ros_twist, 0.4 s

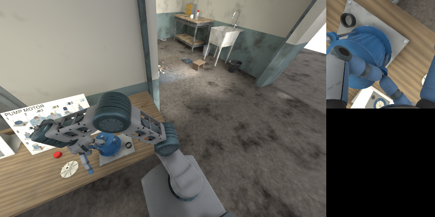R 391 380 134, 12 -19 -97, 21 96 -16, 2, tips 0 -10 128, 124 0 137, 0 11 127, -126 0 136. Base. Camera 12 132 734, 62 -27 -74, -39 -92 0

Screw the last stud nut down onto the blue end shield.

twist: {linear: {x: -0.001, y: 0.000, z: -0.001}, angular: {x: 0.26, y: -0.39, z: -2.05}}
gripper: {position: 0.000}
thumb: {thumb_x: 0.000, thumb_y: 0.000, thumb_z: 0.000}
index: {index_x: 0.000, index_y: 0.000, index_z: 0.000}
middle: {middle_x: 0.000, middle_y: 0.000, middle_z: 0.000}
ring: {ring_x: 0.000, ring_y: 0.000, ring_z: 0.000}
cmd_vel: {linear: {x: 0.000, y: 0.000}, angular: {z: 0.000}}
